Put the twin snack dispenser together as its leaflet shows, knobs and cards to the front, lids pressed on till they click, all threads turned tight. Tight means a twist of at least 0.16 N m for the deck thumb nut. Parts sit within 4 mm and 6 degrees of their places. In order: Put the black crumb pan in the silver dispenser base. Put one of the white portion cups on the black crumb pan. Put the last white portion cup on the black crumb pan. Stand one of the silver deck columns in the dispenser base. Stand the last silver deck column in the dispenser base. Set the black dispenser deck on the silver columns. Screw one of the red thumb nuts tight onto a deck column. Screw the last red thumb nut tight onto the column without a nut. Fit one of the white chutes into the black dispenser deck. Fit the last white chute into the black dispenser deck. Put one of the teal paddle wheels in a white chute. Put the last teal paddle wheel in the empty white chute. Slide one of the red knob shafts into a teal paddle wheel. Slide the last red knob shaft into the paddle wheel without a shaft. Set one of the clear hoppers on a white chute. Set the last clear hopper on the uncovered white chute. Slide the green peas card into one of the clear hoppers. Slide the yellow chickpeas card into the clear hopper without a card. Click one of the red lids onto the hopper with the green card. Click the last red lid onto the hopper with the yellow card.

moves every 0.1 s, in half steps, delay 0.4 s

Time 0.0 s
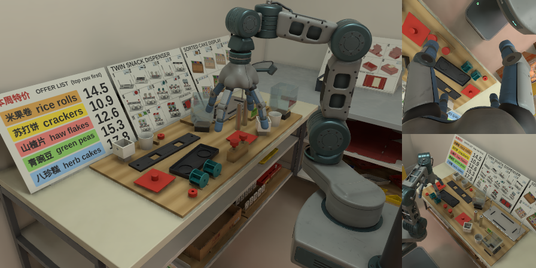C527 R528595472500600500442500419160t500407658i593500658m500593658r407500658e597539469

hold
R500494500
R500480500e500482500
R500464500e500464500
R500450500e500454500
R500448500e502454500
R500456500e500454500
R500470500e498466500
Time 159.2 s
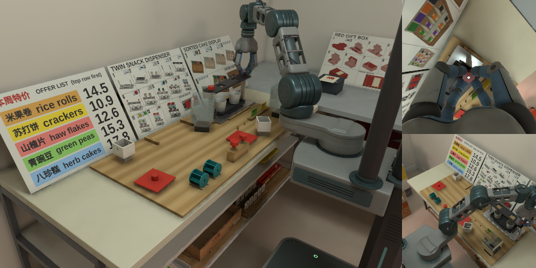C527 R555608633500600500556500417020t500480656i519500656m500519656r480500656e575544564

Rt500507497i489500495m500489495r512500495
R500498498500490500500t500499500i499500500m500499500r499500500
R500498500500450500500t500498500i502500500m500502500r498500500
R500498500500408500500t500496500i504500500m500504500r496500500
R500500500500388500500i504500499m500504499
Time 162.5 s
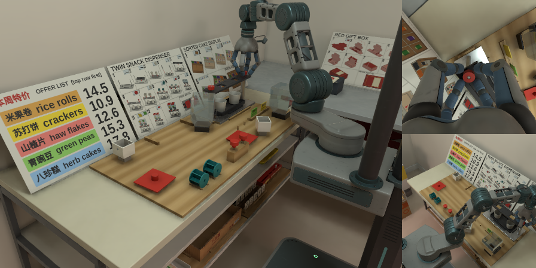C527 R555608633500600500483500401036t500472657i528500657m500527657r473500657e586538568

hold
Rt500505500i495500500m500495500r505500500
Rt500501500i499500500m500499500r501500500
R500500500500510500500t500506498i491500497m500491497r509500497
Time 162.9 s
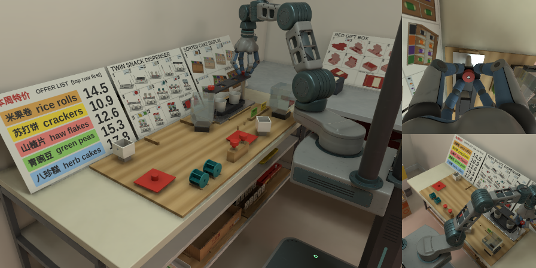C527 R555608633501600500525500403036t500472657i528500657m500527657r473500657e587538569

R500500500500548500500t500505500i496500500m500496500r504500500
R500500500502588500500t500504501i497500501m500497501r503500501
R500500500502606500500t500498501i499500502m500504502r497500501
R500500500500608500500i497500501
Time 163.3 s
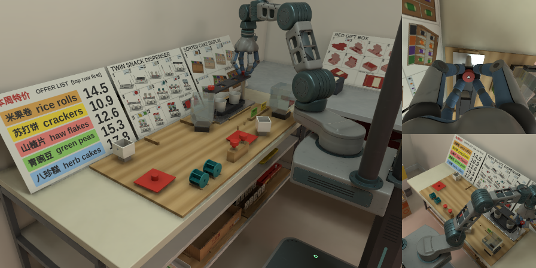C527 R555608633500600500524500403031t500475657i525500657m500525657r475500657e587538569

R500500500500608500500t500505498i496500498m500495498r506500498
R498500500500610500500t500512495i487500493m500484493r517500493
R498500500500610500500t500517492i479500487m500475487r524500488
R500500500500608500500t500515493i478500488m500477488r523500488
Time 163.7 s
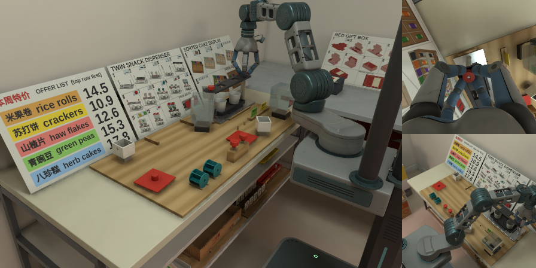C527 R555608633500600501462501407027t500477658i522500658m500523658r476500658e585538568

R500500500500608500500i479500488
R500500500500610500500
R500500500500610500500
R500500500500610500500
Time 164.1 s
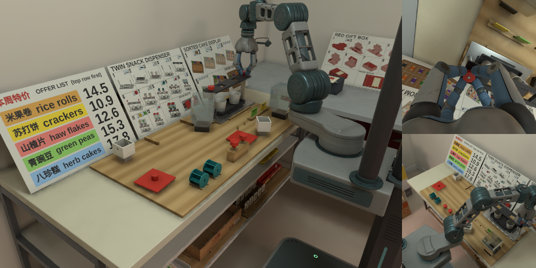C527 R555608633500600500407500463020t500481656i519500656m500520656r480500656e583538567

R500500500500608500500
R500500502500608500500
R500500502500610500500
R502500500500606502500
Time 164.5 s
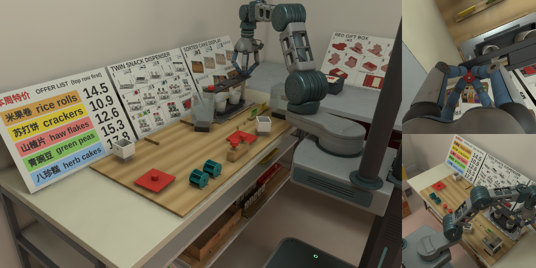C527 R555608633500600500409500542020t500481656i519500656m500520656r480500656e580539566

R502500500500588502500
R502500500500570500500
R502500500500560500500
R502498500500558500500
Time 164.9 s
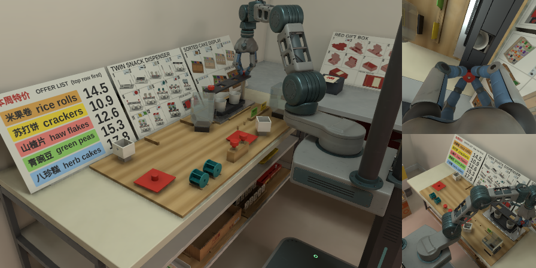C527 R555608633500600500467500594020t500481656i519500656m500520656r480500656e579540565

R502498500500558500500
R502500500500558500500
R502500500500558500500
R502498500500558500500
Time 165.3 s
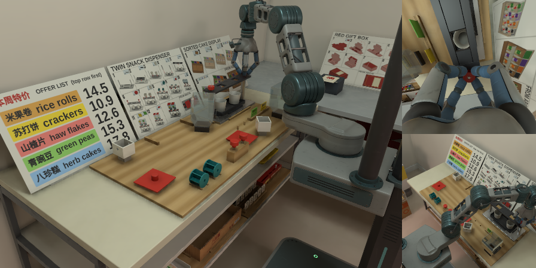C527 R555608633500600500518500598020t500481656i519500656m500520656r480500656e578541565

R502498500500560500500
R502498500500560500500
R502498500500558500500
R502498498502558500500e491506494
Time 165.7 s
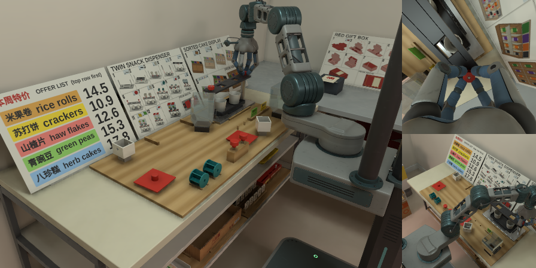C527 R554608633500600500558500582020t500481656i519500656m500520656r480500656e577541565

R502498498502558500500
R502498498500558500500
R502498498500558500500
R502498498500558500500
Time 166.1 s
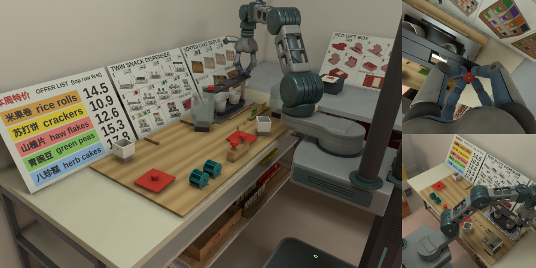C527 R554608633500600500587500549020t500481656i519500656m500520656r480500656e576542564

R502498498500558500500
R502498498500558500500i480499489m501479489
R502498498500558500500m501479489
R502498498500558500500m501479489
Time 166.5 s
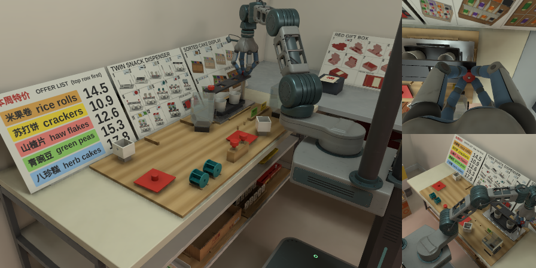C527 R555608633499600500600501508020t500481656i519500656m500520656r480500656e576543564

R502498498500558500500i480499489m501479488r522499488
R502498498500560500500i480499489m501478488r522499488
R502498498500560500500i480499489m502479488r522499488
R500498498498558500500i480499489m502479488r522499488
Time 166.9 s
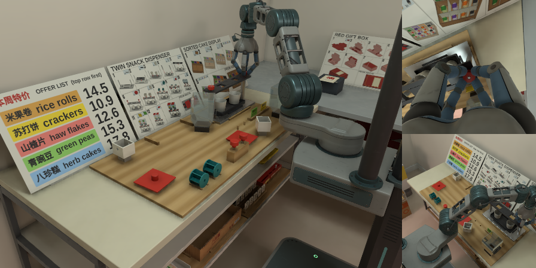C527 R555608633499600500594501466020t500481656i519500656m500520656r480500656e575543564

R500498498498558500500m502479489r522499488
R500498498500554500500i480499489m502479488r522499488
R500498498500534498500t500514493m502479489r522499488
Rm502479489r522499488
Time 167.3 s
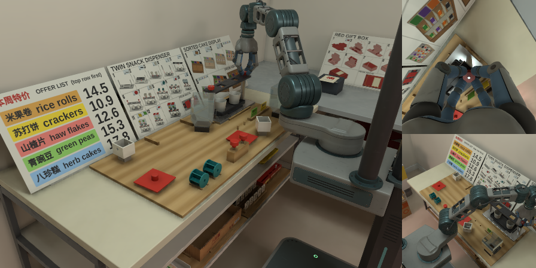C527 R555608634499600501571501429020t500481656i519500656m500520656r480500656e575544564

Rm502479489r522499488
Ri480499490m502478489r522499488
Rt500511495i485499493m501484492r517499492
Rt500504499i495500498m501494498r506500498
